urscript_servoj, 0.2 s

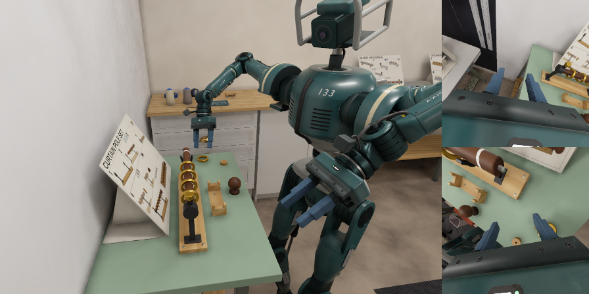R joints 49 105 -70 125 -72 47 -8, 325 -366 108, 26 39 -89, 36 -89 -28, 72. L joints 1 136 -13 138 20 -16 -68, 442 298 271, 79 -18 -58, -21 -98 2, 46. Torso joints 480. Base. Camera 763 592 605, -43 -79 -43, -87 49 -1
servoj([0.8636, 1.8387, -1.2157, 2.1821, -1.2525, 0.8253, -0.1448]) # right
rq_move(89) # right
servoj([0.0129, 2.3695, -0.2318, 2.4166, 0.3459, -0.2746, -1.1906]) # left
rq_move(149) # left
set_torso([0.480])
set_base([0.000, 0.000, 0.0000])

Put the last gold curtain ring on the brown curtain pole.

servoj([0.9363, 1.9457, -1.4406, 2.1432, -1.1548, 0.6566, -0.6501]) # right
servoj([0.0132, 2.3708, -0.2313, 2.4163, 0.3470, -0.2743, -1.1901]) # left
set_base([0.000, 0.000, -0.0003])
